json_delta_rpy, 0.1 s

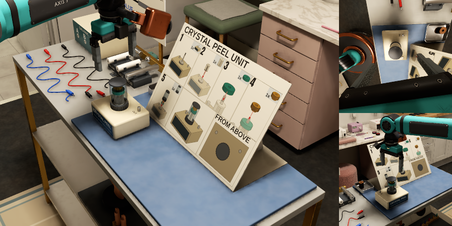R 620 25 228, 0 0 -100, 99 -13 0, 110. Camera -167 -750 820, 65 49 -58, 60 -80 0

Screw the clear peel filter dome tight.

{"done": true}
